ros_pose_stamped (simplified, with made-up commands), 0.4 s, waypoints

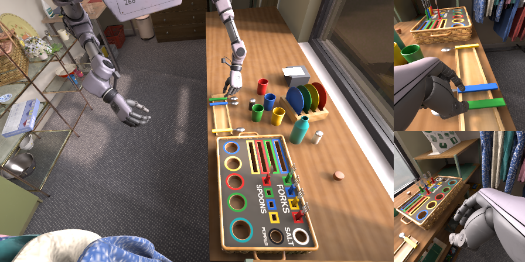R 177 -156 273, 9 72 -69, 96 -25 -14, 26, tips 15 26 125, 22 67 125, 5 67 125, -13 68 122, -33 68 109. L 50 323 65, -20 -43 -88, -97 24 10, 10, tips 15 -29 124, 22 -64 126, 5 -44 74, -11 -40 66, -27 -38 59. Base. Camera 819 -207 851, -60 24 -77, 48 87 -9
right_pose: {position: {x: 0.1766, y: -0.1556, z: 0.2731}, orientation: {x: -0.743, y: -0.540, z: -0.270, w: 0.288}}
right_gripper: {position: 0.0261}
right_thumb: {thumb_x: 0.0152, thumb_y: 0.0260, thumb_z: 0.1245}
right_index: {index_x: 0.0223, index_y: 0.0674, index_z: 0.1253}
right_middle: {middle_x: 0.0050, middle_y: 0.0669, middle_z: 0.1254}
right_ring: {ring_x: -0.0126, ring_y: 0.0678, ring_z: 0.1218}
right_little: {little_x: -0.0325, little_y: 0.0683, little_z: 0.1095}
left_pose: {position: {x: 0.0497, y: 0.3232, z: 0.0649}, orientation: {x: 0.608, y: -0.754, z: 0.110, w: 0.220}}
left_gripper: {position: 0.0096}
left_thumb: {thumb_x: 0.0148, thumb_y: -0.0291, thumb_z: 0.1243}
left_index: {index_x: 0.0219, index_y: -0.0639, index_z: 0.1258}
left_middle: {middle_x: 0.0050, middle_y: -0.0436, middle_z: 0.0740}
left_ring: {ring_x: -0.0113, ring_y: -0.0398, ring_z: 0.0661}
left_little: {little_x: -0.0271, little_y: -0.0377, little_z: 0.0594}
base: {forward: 0.0000, left: 0.0000, turn_left: 0.000}

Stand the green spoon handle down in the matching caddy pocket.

right_pose: {position: {x: 0.1766, y: -0.1557, z: 0.2731}, orientation: {x: -0.744, y: -0.540, z: -0.270, w: 0.287}}
right_gripper: {position: 0.0258}
right_thumb: {thumb_x: 0.0153, thumb_y: 0.0256, thumb_z: 0.1245}
right_index: {index_x: 0.0223, index_y: 0.0672, index_z: 0.1256}
right_middle: {middle_x: 0.0050, middle_y: 0.0672, middle_z: 0.1254}
right_ring: {ring_x: -0.0130, ring_y: 0.0677, ring_z: 0.1218}
right_little: {little_x: -0.0324, little_y: 0.0684, little_z: 0.1094}
left_pose: {position: {x: 0.0384, y: 0.3172, z: 0.0625}, orientation: {x: 0.602, y: -0.747, z: 0.133, w: 0.247}}
left_gripper: {position: 0.0102}
left_thumb: {thumb_x: 0.0152, thumb_y: -0.0286, thumb_z: 0.1243}
left_index: {index_x: 0.0221, index_y: -0.0639, index_z: 0.1258}
left_middle: {middle_x: 0.0050, middle_y: -0.0437, middle_z: 0.0741}
left_ring: {ring_x: -0.0113, ring_y: -0.0398, ring_z: 0.0662}
left_little: {little_x: -0.0271, little_y: -0.0377, little_z: 0.0595}
base: {forward: 0.0001, left: -0.0001, turn_left: 0.000}
